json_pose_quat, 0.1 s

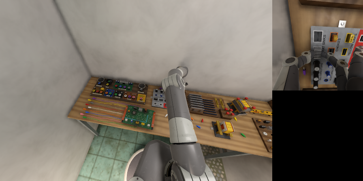R 744 131 42, -4 -1 -100, -96 -26 4, 17, tips 0 -21 175, 30 121 160, 0 19 177, -30 122 159. Base. Head 26 53. Camera 6 189 930, 53 26 -80, 44 -90 0
{"arm": {"position": [0.744, 0.131, 0.042], "rotation": [0.018, 0.794, -0.607, -0.012], "gripper": 0.017, "thumb": [0.000, -0.021, 0.175], "index": [0.030, 0.121, 0.160], "middle": [0.000, 0.019, 0.177], "ring": [-0.030, 0.122, 0.159]}, "base": [0.000, 0.000, 0.000], "head": [0.457, 0.934]}

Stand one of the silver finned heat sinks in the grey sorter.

{"arm": {"position": [0.744, 0.131, 0.041], "gripper": 0.002, "thumb": [0.000, -0.015, 0.173], "index": [0.030, 0.123, 0.159], "middle": [0.000, 0.007, 0.173], "ring": [-0.030, 0.124, 0.158]}, "head": [0.454, 0.934]}
